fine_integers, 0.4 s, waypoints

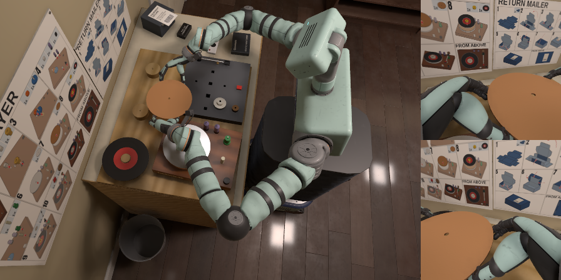R 598 -45 135, -2 70 -71, 100 -2 -4, 70, tips 13 -3 105, 20 81 106, 5 80 105. L 589 108 138, 6 -70 -71, -99 -11 2, 70, tips 13 2 104, 18 -81 105, 3 -81 105. Base. Camera 393 569 1095, 2 -39 -92, -99 -16 4
59757,-4500,13518,-17883,-17180,-6880,7038,1295,-255,10493,2004,8123,10567,544,7962,10540,58893,10783,13790,18724,-16579,7487,7005,1280,199,10450,1752,-8069,10527,341,-8062,10523,0,0,0

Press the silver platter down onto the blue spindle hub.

53123,6597,13572,-17531,-17374,-6793,7010,1321,-255,10493,2005,8116,10570,546,7942,10539,51749,21989,13750,19036,-16294,7487,7018,1276,158,10453,1752,-8101,10523,345,-8107,10522,-8,4,0
